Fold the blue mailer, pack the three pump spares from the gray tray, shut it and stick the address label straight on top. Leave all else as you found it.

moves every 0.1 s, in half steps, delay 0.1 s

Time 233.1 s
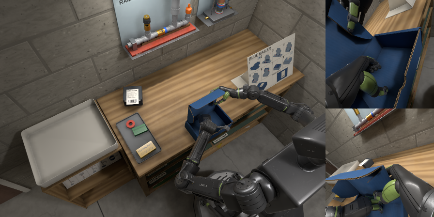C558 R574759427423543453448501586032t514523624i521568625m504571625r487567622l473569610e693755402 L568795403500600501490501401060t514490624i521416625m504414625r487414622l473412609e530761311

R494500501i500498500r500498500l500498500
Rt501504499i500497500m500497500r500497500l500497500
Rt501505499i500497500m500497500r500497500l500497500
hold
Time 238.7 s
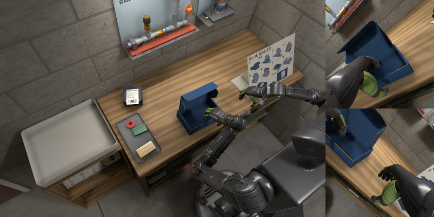C558 R625765427503600495433505574062t515508624i521585625m504585625r487586622l473588609e716729406 L576769401492599512553515417068t515494624i521412626m504412625r487411622l474413610e550766326

hold
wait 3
R502496494 L500496496
hold
R499496494 L500496496
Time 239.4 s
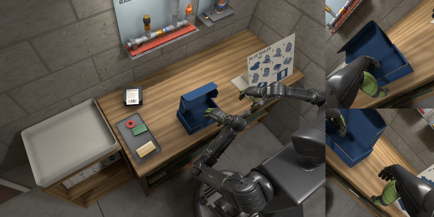C558 R626765426503600495433506574062t515508624i521585625m504585625r487586622l473588609e716729406 L576769400492599512553514417068t515495624i521412626m504412625r487411622l474413610e550766326

hold
hold
L485498493
L466500486498500499500i500499500l499496499
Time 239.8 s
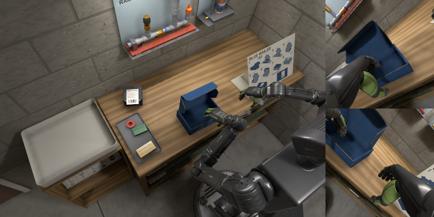C558 R625765426503600495433506574062t515508624i521585625m504585625r487586622l473588609e716729406 L576768400492599512553514417068t515495624i521412626m504412625r487411622l474413610e550766326

L438502475
L413504466498500496500
L400504460498498496500
L396504458497498498500t500501500m500499500r500499500e438490433
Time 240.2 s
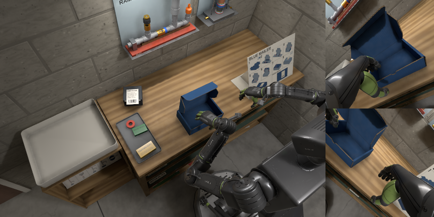C558 R625765426503600495433506574062t515508624i521585625m504585625r487586622l473588609e716729406 L561769395494599510554511417068t515495624i521411626m504412625r487411622l473409609e542766318

L395504460497498498500e439484431
L397504461497498498500e447480431
L397504461497498498500
L395504460497500498500t500501500i500499500l500499500
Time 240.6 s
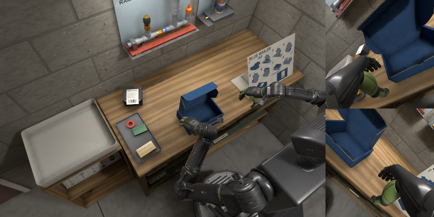C558 R625765426503600495433505574062t515508624i521585625m504585625r487586622l473588609e716729406 L538771386496600507555508417069t515495624i521411626m504411625r487410622l473409609e530764303

L395504460497500498500
L395504460497498498500
L395504460497498498500
R501498498 L397504461497498498500m500499500
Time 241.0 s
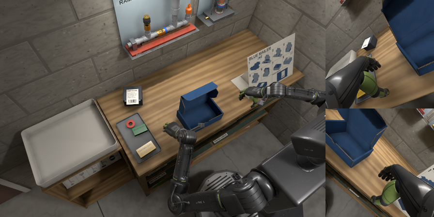C558 R625765426503600495433505574062t515508624i521585625m504585625r487586622l473588609e716729406 L515772378498600504556505417070t515496624i521410626m504411625r487410622l473409609e521758288

L398504459497498498500
L398504459
L401504461498498499500
L408502466497498498500
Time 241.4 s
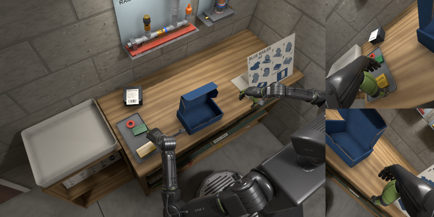C558 R625765426503600495433506574062t515508624i521585625m504585625r487586622l473588609e716729406 L493774370499600502557502418071t515496624i521410626m504410625r487410622l473409609e516751277

L432502473
L459500483
L482498491499500502500
hold
